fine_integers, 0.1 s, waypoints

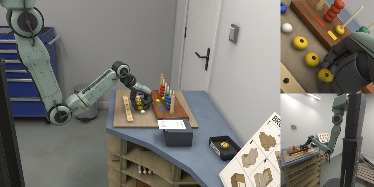R 545 219 851, 0 0 -100, 93 35 0, 26, tips 20 34 148, 31 79 150, 8 79 149, -13 49 77. Base. Camera 391 -1043 1474, 11 91 -39, 99 -10 4
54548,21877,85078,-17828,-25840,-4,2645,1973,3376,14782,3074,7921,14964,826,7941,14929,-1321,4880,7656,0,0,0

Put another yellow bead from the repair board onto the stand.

58034,23606,92461,-16283,-26863,-47,1145,2072,4321,14584,2975,7287,14815,775,7298,14741,-1319,4932,7087,0,0,7
